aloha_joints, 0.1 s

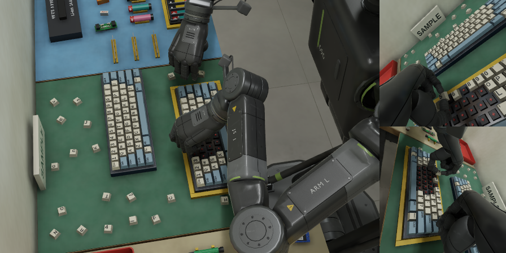R joints 101 64 -102 135 79 -47 15, 350 -135 74, 0 0 -100, 50 87 0, 0, tips 21 44 81, 17 48 125, 6 44 74, -10 41 66, -23 39 60. L joints 75 26 -83 130 38 -104 93, 383 37 40, 0 0 -100, -100 0 0, 4, tips 17 -32 106, 18 -60 108, 6 -43 72, -10 -40 64, -21 -39 58. Torso joints 260. Base. Camera 499 738 1115, -9 -57 -82, -99 17 -1
[1.304, 0.461, -1.447, 2.262, 0.667, -1.816, 1.625, 0.04, 0.017, -0.032, 0.106, 0.018, -0.060, 0.108, 0.006, -0.043, 0.072, -0.010, -0.040, 0.064, -0.021, -0.039, 0.058, 1.765, 1.113, -1.788, 2.350, 1.381, -0.826, 0.255, 0.00, 0.021, 0.044, 0.081, 0.017, 0.048, 0.125, 0.006, 0.044, 0.074, -0.010, 0.041, 0.066, -0.023, 0.039, 0.060, 0.260, 0.000, 0.000, 0.000]

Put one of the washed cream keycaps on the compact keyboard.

[1.291, 0.462, -1.460, 2.257, 0.648, -1.808, 1.629, 0.04, 0.017, -0.033, 0.106, 0.018, -0.059, 0.107, 0.006, -0.043, 0.073, -0.010, -0.040, 0.065, -0.021, -0.039, 0.058, 1.765, 1.113, -1.788, 2.350, 1.381, -0.826, 0.255, 0.00, 0.021, 0.044, 0.081, 0.017, 0.049, 0.125, 0.006, 0.044, 0.074, -0.010, 0.040, 0.067, -0.022, 0.039, 0.060, 0.260, 0.000, 0.000, 0.000]
